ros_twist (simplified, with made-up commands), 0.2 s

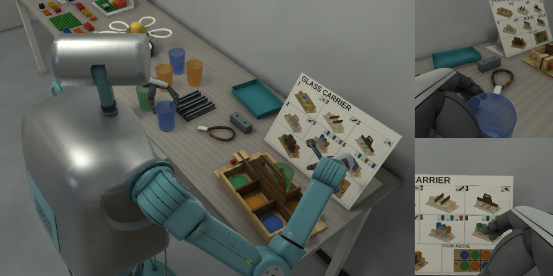R 600 -304 201, 21 60 -77, 94 -34 0, 90, tips 15 -5 125, 21 100 125, 4 99 125. L 420 312 95, -16 -59 -79, -96 27 0, 70, tips 15 -6 124, 21 -92 126, 4 -91 125. Base. Camera -177 -717 1086, 44 56 -70, 79 -61 1

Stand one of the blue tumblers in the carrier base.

right_twist: {linear: {x: 0.000, y: 0.000, z: 0.000}, angular: {x: 0.00, y: 0.00, z: 0.00}}
right_gripper: {position: 0.089}
right_thumb: {thumb_x: 0.000, thumb_y: 0.000, thumb_z: 0.000}
right_index: {index_x: 0.000, index_y: 0.000, index_z: 0.000}
right_middle: {middle_x: 0.000, middle_y: 0.000, middle_z: 0.000}
left_twist: {linear: {x: 0.000, y: 0.000, z: 0.000}, angular: {x: 0.00, y: 0.00, z: 0.00}}
left_gripper: {position: 0.055}
left_thumb: {thumb_x: -0.005, thumb_y: 0.011, thumb_z: 0.005}
left_index: {index_x: 0.000, index_y: -0.017, index_z: 0.004}
left_middle: {middle_x: -0.001, middle_y: -0.006, middle_z: 0.001}
cmd_vel: {linear: {x: 0.000, y: 0.000}, angular: {z: 0.00}}
